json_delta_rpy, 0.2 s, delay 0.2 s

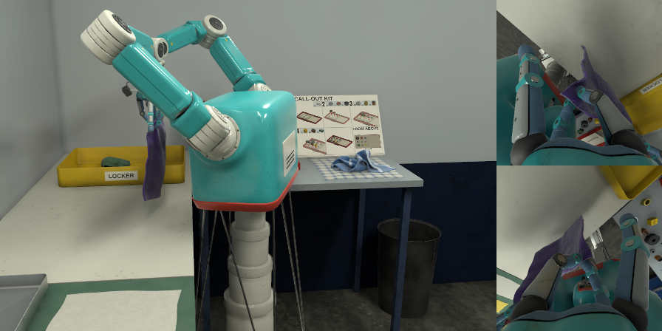R 340 -82 297, -1 0 -100, -93 -36 1, 0, tips 0 0 121, 76 0 122, 0 10 121, -76 0 122. L 268 112 300, 0 0 -100, 93 37 0, 0, tips 0 1 124, 81 0 120, 0 -6 125, -75 0 122. Base. Camera -384 1455 573, 25 -93 -26, -97 -26 0

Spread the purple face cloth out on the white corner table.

{"right": {"position": {"x": -3.0, "y": -2.3, "z": -23.9}}, "left": {"position": {"x": -4.9, "y": -1.0, "z": -22.1}, "rotation": {"roll": 0.0, "pitch": 0.0, "yaw": -0.4}}}
